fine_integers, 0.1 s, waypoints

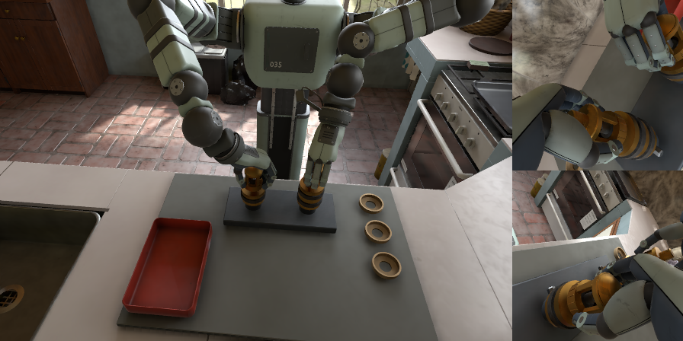R 505 -69 113, 0 1 -100, -40 92 0, 34, tips 12 17 104, 18 64 105, 3 62 105, -10 58 102. L 500 61 141, 0 0 -100, -96 28 0, 35, tips 13 -18 104, 18 -66 105, 3 -65 106, -11 -59 102. Base. Camera 994 -29 610, -73 -5 -69, -8 100 1
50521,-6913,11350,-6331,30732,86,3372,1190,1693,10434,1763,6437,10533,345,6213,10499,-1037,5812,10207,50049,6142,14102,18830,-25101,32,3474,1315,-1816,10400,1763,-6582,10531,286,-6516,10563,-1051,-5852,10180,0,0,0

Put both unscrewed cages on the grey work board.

50450,-6935,11372,-11183,29409,69,1945,1392,3045,10134,1764,5539,10333,346,5910,10397,-1038,5806,10210,50060,5988,14139,22742,-21723,42,1975,1380,-3145,10111,1708,-5493,10350,330,-5838,10424,-1052,-5846,10184,71,-26,3
